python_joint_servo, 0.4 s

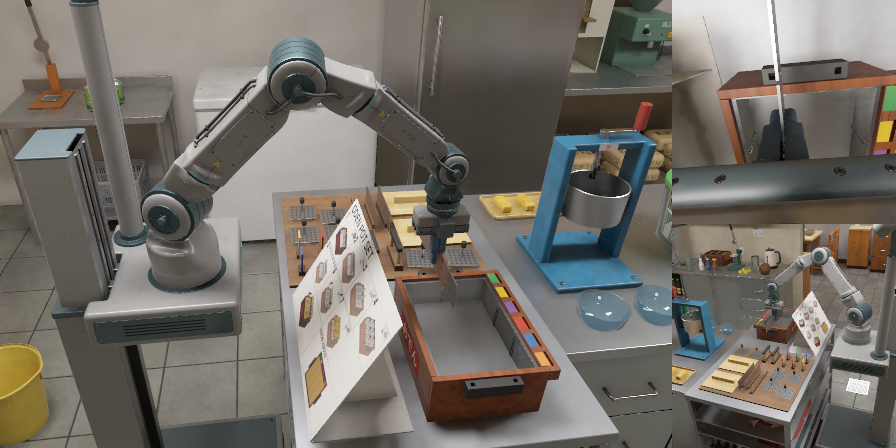R joints 22 37 21 96 -16 50 -83, 597 -59 171, 1 1 -100, 100 -2 1, 2. Torso joints 605. Base. Camera 228 -1004 859, 13 84 -52, 99 -15 1
arm.servo_j([0.379, 0.641, 0.374, 1.670, -0.281, 0.879, -1.445])
arm.gripper.move(0.002)
torso.move(0.605)
base.move(0.000, 0.000, 0.000)

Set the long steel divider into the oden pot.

arm.servo_j([0.517, 0.723, 0.361, 1.511, -0.285, 0.954, -1.625])
arm.gripper.move(0.000)
